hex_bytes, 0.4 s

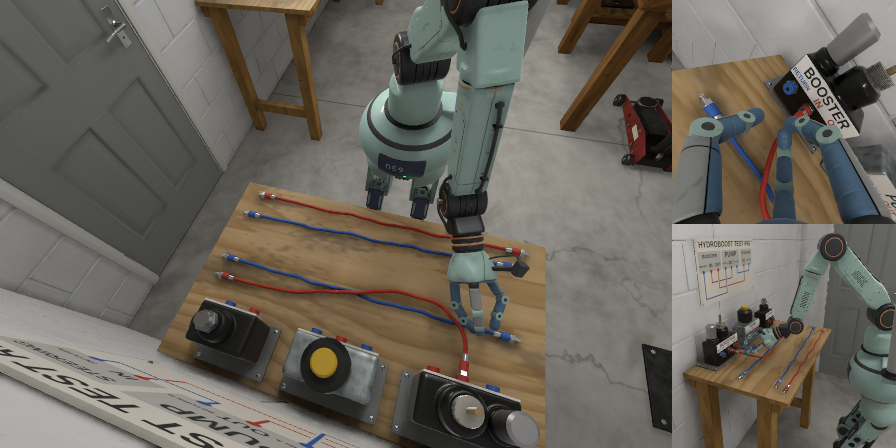R 224 649 130, 8 49 -87, -97 -17 -18, 18, tips 0 -34 146, 8 4 147, -7 5 147. Base. Camera 1631, -7 86 50, 100 8 0

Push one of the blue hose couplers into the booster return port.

7D372079EB1A7E45FCE06800800800800800800800800800800800800
